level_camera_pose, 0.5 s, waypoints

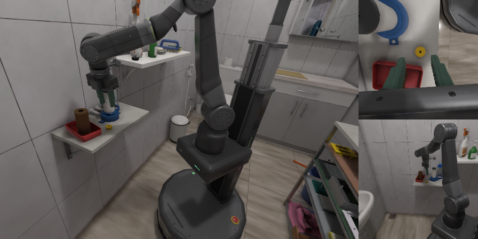R -269 315 654, 5 99 13, 94 0 -35, 41. Base. Camera 443, 5 49 87, 99 -11 0
R433579414505599513594500465041 B500500500

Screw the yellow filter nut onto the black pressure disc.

R433598411501600500586500449041
